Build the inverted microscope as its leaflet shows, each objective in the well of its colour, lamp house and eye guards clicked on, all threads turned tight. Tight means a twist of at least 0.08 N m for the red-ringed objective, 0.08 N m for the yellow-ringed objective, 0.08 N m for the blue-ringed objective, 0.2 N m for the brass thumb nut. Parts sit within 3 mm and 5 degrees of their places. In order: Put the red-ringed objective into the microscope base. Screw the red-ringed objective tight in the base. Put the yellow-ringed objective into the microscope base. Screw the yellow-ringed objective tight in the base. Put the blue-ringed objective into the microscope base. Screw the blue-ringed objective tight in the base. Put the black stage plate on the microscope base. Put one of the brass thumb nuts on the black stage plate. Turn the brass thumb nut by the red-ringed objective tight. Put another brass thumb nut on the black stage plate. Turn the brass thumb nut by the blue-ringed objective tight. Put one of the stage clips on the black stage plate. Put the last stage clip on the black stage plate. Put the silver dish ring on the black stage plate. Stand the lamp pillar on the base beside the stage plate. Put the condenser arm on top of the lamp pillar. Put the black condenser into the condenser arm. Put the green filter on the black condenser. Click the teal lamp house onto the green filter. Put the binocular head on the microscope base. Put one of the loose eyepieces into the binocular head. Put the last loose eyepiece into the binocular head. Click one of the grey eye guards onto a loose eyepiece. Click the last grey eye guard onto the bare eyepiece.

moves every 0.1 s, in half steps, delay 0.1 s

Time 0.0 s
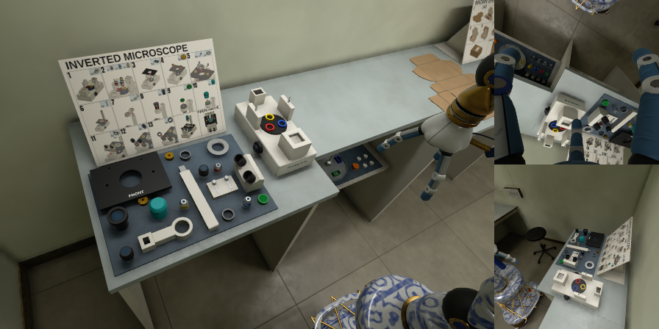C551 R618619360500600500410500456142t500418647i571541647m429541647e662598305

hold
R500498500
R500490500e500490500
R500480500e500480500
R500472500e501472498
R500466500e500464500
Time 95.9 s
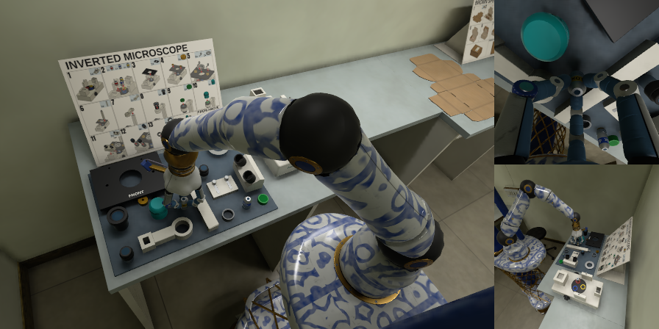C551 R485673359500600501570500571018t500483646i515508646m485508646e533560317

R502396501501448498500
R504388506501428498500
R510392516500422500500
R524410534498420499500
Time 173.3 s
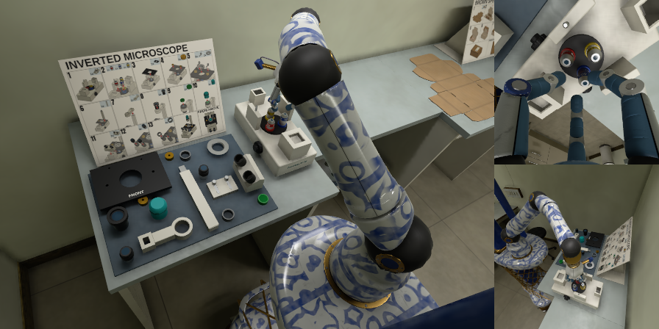C551 R551645433500600500570500571033t500476646i522512647m479512647e537566354

R456502459500502500500t500491500i507504499m492504500
R432510438500506500500t500486500i512507500m488507500
R418518425500508500500t500483500i515509500m485509500e463494429
R410520419498508499500t500482500i516510500m484509500e461498424
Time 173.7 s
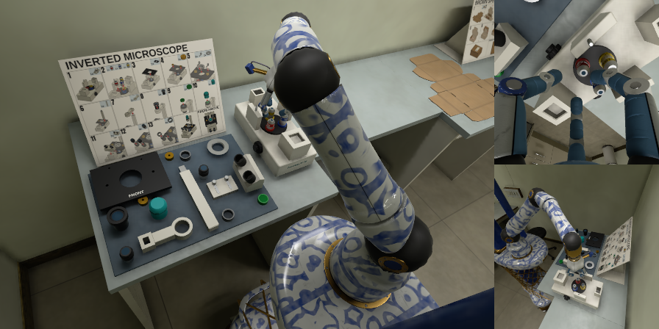C551 R539647423500600501572500569052t500465647i529517647m471517647e531563341

R409520416498508499500t500482500i517510500m483510500e468500424
R410522419500508500500t500482500i517510500m483510500e473504427
R409522421500508500500t500482500i517510500m483510500e473510432
R405522425497510501500t500482500i517509500m483510500e474516439
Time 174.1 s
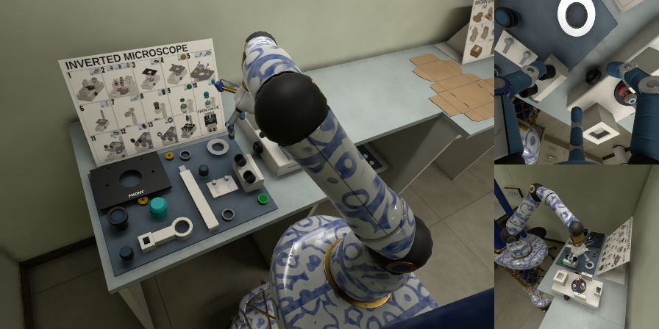C551 R519652404500600501577499564096t500443647i548528647m452528647e525564325

R400522432497510501500t500483500i517509500m483509500e474522448
R393522442500510500500t500485500i515508499m485509499e473530458
R388520451500510500500e472538471
R387520459499510502500t500494500e470544483
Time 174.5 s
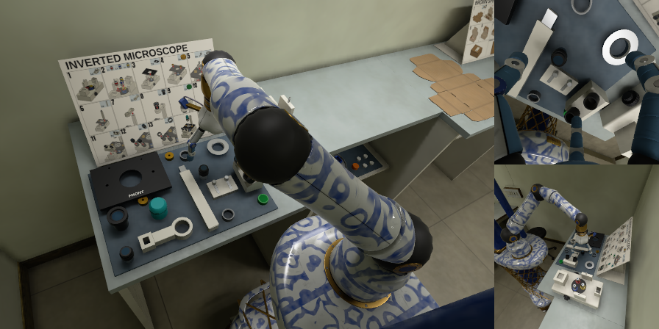C551 R496657390501600501581499558141t500422647i568539647m431539647e518571315

R384520464499510502500i501501500e472548493
R383520466499510502500e472552502
R383520466499510502500e472558511
R382520468499508502500e475562524
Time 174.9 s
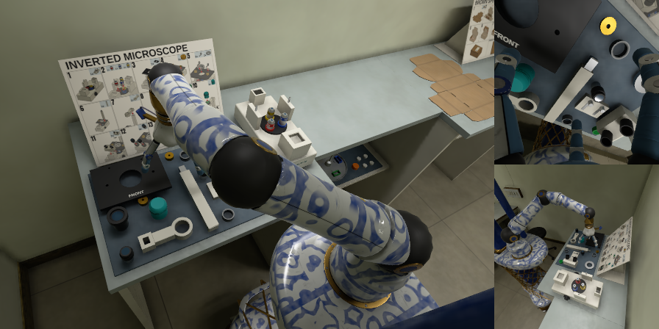C551 R470661382501600500586499551142t500418647i571541646m429541646e512584315

R384520469498508504500e480564537
R396520472500506504500e482564547
R411522477500504504500e489564555
R442528487e494554546
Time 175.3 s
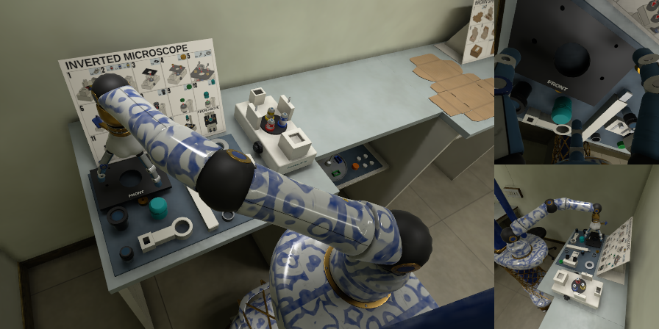C551 R445666374501600500588499547142t500418647i571541646m429541646e508599325

R473532496499502502500
R491520500
hold
hold
